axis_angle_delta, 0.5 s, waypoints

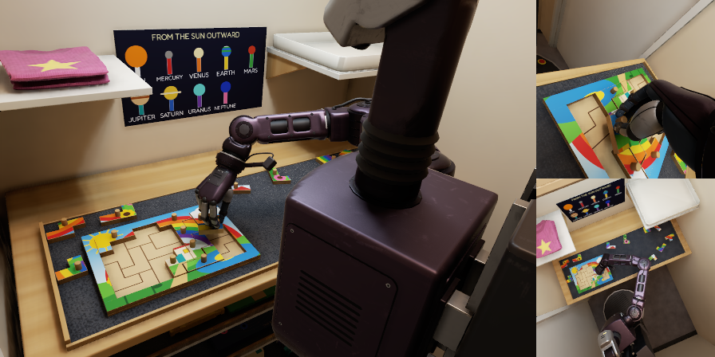R 439 -137 73, 1 0 -100, -11 99 0, 6, tips 13 29 104, 20 47 105, 6 48 105, -8 35 52, -18 34 47. Base. Camera -66 323 572, 55 -68 -49, -75 -66 7

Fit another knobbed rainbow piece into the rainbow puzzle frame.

position: -5.8 -1.0 -1.7; rotation: -0.01 0.04 1.00 18.7; gripper: 0.0; thumb: 0.0 0.4 -0.1; index: 0.0 -0.1 0.0; middle: 0.0 -0.2 -0.1; ring: 0.0 0.0 0.0; little: 0.0 0.0 0.0
